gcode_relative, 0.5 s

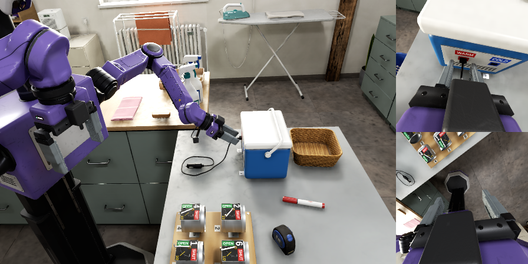R 393 -163 449, 0 0 -100, 0 -100 0, 94. L 522 431 98, 76 30 -58, 37 -93 0, 40. Base. Camera 829 -471 805, -38 72 -58, 91 42 -7

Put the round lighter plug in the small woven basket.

T2 G91 G1 X-42.7 Y-38.1 Z3.4 A-6.6 B15.2 C-1.0 S39.7
